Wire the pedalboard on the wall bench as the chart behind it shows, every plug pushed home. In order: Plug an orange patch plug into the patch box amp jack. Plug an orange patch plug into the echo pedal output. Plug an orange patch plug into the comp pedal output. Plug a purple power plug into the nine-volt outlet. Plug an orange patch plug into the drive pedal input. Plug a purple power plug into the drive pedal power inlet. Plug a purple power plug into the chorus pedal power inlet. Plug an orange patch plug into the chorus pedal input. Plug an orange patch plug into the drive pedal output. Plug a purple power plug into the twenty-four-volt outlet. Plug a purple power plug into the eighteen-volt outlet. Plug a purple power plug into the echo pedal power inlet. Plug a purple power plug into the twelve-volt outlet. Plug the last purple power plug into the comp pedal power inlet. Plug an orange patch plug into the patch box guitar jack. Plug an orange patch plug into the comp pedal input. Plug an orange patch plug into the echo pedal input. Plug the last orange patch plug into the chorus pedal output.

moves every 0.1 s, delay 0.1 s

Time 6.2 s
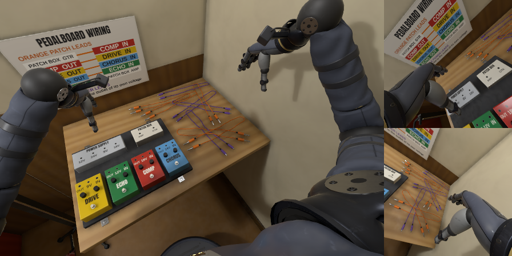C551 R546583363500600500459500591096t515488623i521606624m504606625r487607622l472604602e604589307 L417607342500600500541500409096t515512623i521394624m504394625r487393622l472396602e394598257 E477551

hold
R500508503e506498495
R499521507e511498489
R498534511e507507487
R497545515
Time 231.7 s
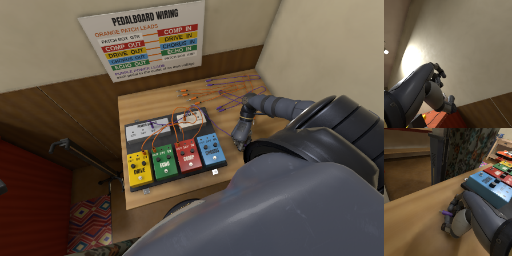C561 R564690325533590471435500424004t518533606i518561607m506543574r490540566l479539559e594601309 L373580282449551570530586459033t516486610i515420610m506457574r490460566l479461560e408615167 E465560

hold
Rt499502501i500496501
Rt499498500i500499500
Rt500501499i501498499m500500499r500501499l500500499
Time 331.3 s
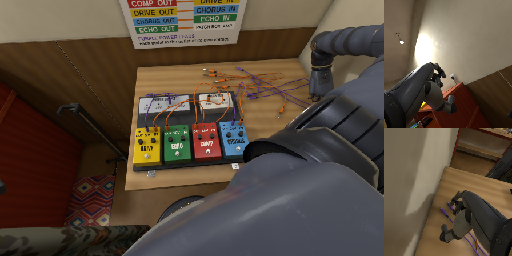C561 R632641361539591511495514401036t515512612i515581613m506544574r490540566l479539560e607551317 L373580282449551570530586459033t516486610i515420610m506457574r490460566l479461560e407615167 E465560

R500505500
R500514500
R500518500
R500515500
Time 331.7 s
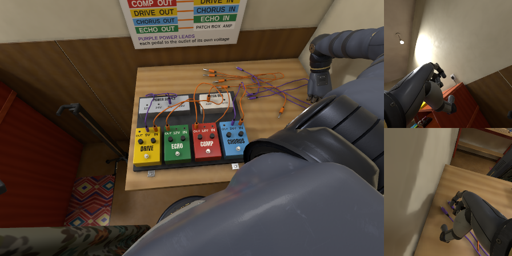C561 R632644361538592511495514401036t515512612i515581613m506544574r490540566l479539560e607553318 L373580282449551570530586459033t516486610i515420610m506457574r490460566l479461560e407614168 E465560

R500510500
R498507498
R495504493
R489501484
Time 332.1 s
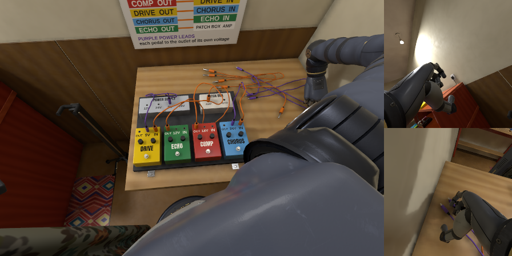C561 R632649360538592511495515401036t515512612i515581613m506544574r490540566l479539560e607558317 L373580282449551570530586459033t516486610i515420610m506457574r490460566l479461560e407614167 E465560

R485499477
R484500474
R487500479
R494500490
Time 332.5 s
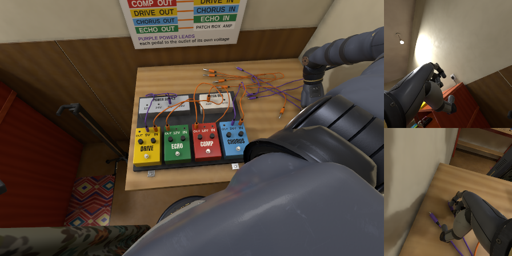C560 R626649351539591512495515401035t515512612i515581613m506544574r490540566l479539560e607547318 L373580282449551570530586459033t516486610i515420610m506457574r490460566l479461560e408615168 E465560

hold
hold
hold
R500496500t502508495i501492495
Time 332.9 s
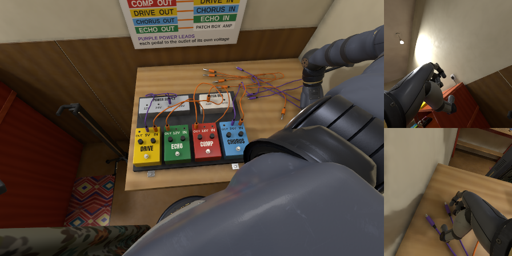C561 R625649349539592511495514401036t515512612i515581613m506544574r490540566l479539560e607545317 L373580282449551570530586459033t516486610i515420610m506457574r490460566l479461560e407614167 E465560

R500493501t502512495i501489495
R500491501i502490496
R501490502t501509498i501493498
R503491504498501500500t501507499i501494499
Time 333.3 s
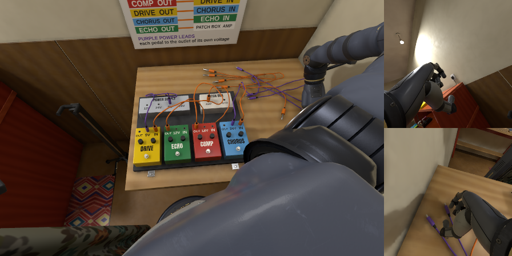C561 R625646350539592511495514401019t517523607i517571608m506544574r490540566l479539560e607543317 L373580282449551570530586459033t516486610i515420610m506457574r490460566l479461560e407614167 E465560

R505494507497501499500t500501500i500498499
R506497508496501499500t500502498i501492497m500500498r500500498l500500498
R507497509496502499500t500499500i500498501m499500500r499500500l501500500
R507499509496502498500t500502500i500499501m500500501r499500500
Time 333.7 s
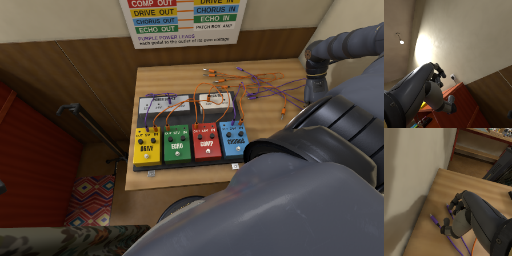C561 R627643353540592506493510401012t517527606i518564606m506543573r490540565l478539559e607546318 L373580282449551570530586459033t516486610i515420610m506457574r490460566l479461560e407614167 E465560

R507502509495501498500t501506499i501496499m500500499r500500499l501500500
R508504509495501498500t500501500i500501500m500500501r501500500l500500501
R507505508496502498500
R505504506497502498500t500498501m500500501r500500501
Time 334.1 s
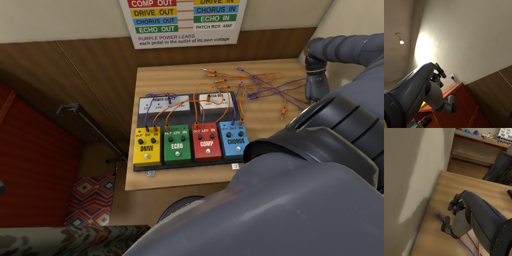C561 R631644356542591499491503400008t517530606i518563607m506543574r490540565l479539559e607558318 L373580282449551570530586459033t516486610i515420610m506457574r490460566l479461560e407614167 E465560

R503503504497501498500
hold
hold
R501500500
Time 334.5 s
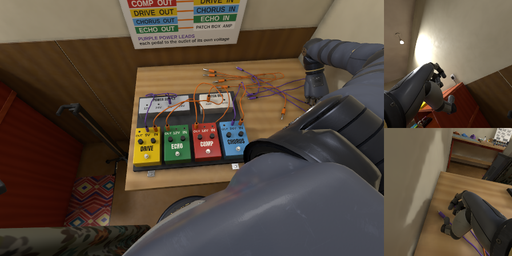C561 R632645358543590495489500401010t518529606i518565607m506543574r490540566l479539560e605567318 L373580282449551570530586459033t516486610i515420610m506457574r490460566l479461560e407614167 E465560

R501500500
R500501500500501500500
R501504499500503500500
R503510498501505500500
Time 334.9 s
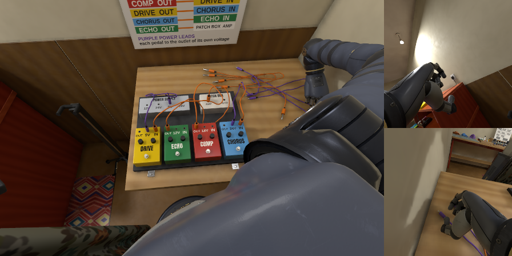C561 R632646358543590494488500401010t518529606i518565607m506543574r490540566l479539560e605567318 L373580282449551570530586459033t516486610i515420610m506457574r490460566l479461560e407614167 E465560

R505516497
R506518496500501500500
R505515496
R503510498
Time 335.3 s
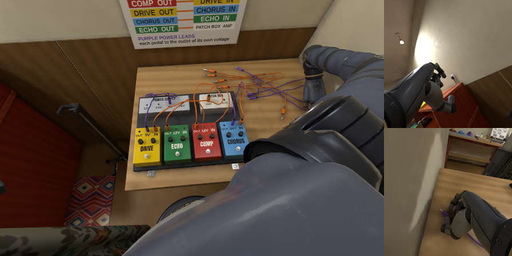C561 R634652356543590493484500401010t518529606i518565607m506543574r490540566l479539560e603573318 L373580282449551570530586459033t516486610i515420610m506457574r490460566l479461560e407614167 E465560

R501506499
R501503500
R500502500
hold
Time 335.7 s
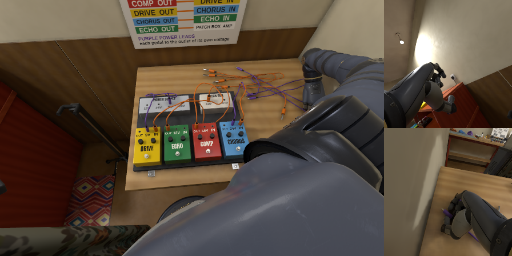C561 R635654356543590493484500401010t518529606i518565607m506543574r490540566l479539560e603575319 L373580282449551570530586459033t516486610i515420610m506457574r490460566l479461560e408614168 E465560

hold
Rt500505500i500496500
hold
Ri500496500
Ri500496500
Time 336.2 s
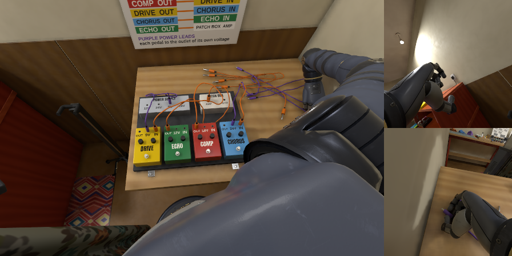C561 R635654356543590493484500401005t518533606i518562607m506543574r490540566l479539560e603575319 L373580282449551570530586459033t516486610i515420610m506457574r490460566l479461560e408615168 E465560

Ri500496501
Rt499501501i500496501
Ri500498500
R500502500t500500499i500499499r500500499l500500499
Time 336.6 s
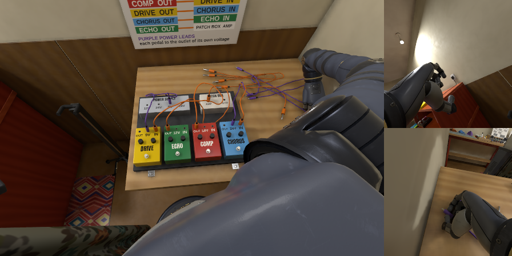C560 R635654356543590493484500401002t518534607i518559608m506543574r490540566l479539560e603575319 L373580282449551570530586459033t516486610i515420610m506457574r490460566l479461560e408615168 E465560

Rt500503498i501497498m500500497r500500497l500500497
Rl501500497
Rt500504499i501496499m500500497r500500497
Rm500500497r500500497l501501497
